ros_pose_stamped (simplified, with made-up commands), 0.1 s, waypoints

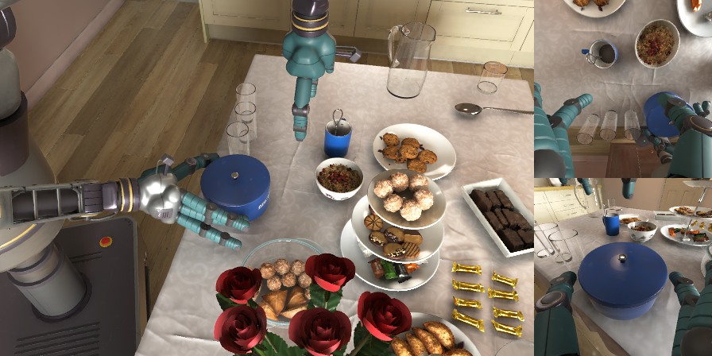R 97 620 810, -16 93 -34, 99 17 0, 202, tips 0 -119 232, 37 164 206, 0 117 234, -37 164 207. L -9 874 951, -1 2 -100, 90 -44 -1, 146, tips 0 94 232, 37 -164 207, 0 -81 235, -37 -164 207. Camera 870 582 1705, -65 13 -75, 22 98 -2
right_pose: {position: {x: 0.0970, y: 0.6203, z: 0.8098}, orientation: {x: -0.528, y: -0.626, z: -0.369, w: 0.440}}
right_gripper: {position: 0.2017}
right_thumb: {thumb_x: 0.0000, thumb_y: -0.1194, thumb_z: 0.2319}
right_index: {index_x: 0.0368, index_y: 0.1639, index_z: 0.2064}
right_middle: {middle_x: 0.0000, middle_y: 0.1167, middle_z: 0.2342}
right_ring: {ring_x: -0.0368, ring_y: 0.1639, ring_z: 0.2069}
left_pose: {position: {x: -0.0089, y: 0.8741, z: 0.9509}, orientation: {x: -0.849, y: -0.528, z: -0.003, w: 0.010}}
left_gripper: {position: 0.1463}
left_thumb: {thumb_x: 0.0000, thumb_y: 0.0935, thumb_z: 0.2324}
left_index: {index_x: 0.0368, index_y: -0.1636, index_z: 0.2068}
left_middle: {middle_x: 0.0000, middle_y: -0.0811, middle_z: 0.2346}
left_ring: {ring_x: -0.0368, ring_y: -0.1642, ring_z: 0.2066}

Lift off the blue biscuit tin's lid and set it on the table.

right_pose: {position: {x: 0.0968, y: 0.6193, z: 0.8102}, orientation: {x: -0.528, y: -0.625, z: -0.369, w: 0.440}}
right_thumb: {thumb_x: 0.0000, thumb_y: -0.1164, thumb_z: 0.2319}
right_index: {index_x: 0.0369, index_y: 0.1637, index_z: 0.2065}
right_middle: {middle_x: 0.0000, middle_y: 0.1127, middle_z: 0.2342}
right_ring: {ring_x: -0.0369, ring_y: 0.1630, ring_z: 0.2075}
left_pose: {position: {x: 0.0145, y: 0.8236, z: 0.9511}, orientation: {x: -0.879, y: -0.476, z: 0.003, w: 0.001}}
left_gripper: {position: 0.1211}
left_thumb: {thumb_x: 0.0000, thumb_y: 0.0823, thumb_z: 0.2324}
left_index: {index_x: 0.0369, index_y: -0.1639, index_z: 0.2066}
left_middle: {middle_x: 0.0000, middle_y: -0.0653, middle_z: 0.2346}
left_ring: {ring_x: -0.0369, ring_y: -0.1640, ring_z: 0.2068}
